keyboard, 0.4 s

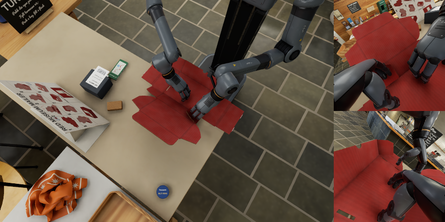R 31 1002 494, 1 100 -1, 75 -1 -66, 77, tips 17 0 123, 28 93 125, 6 94 125, -17 93 121. L 124 972 387, -10 98 20, 70 -7 71, 61, tips 17 -8 123, 27 -85 125, 6 -86 125, -16 -86 121. Base. Camera 1821, -4 93 35, 100 4 0

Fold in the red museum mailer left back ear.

R> x4 thumb -1 1 0 middle 0 -1 0 L> d59 r38 s23 i13 e1 j3 index 0 -1 0
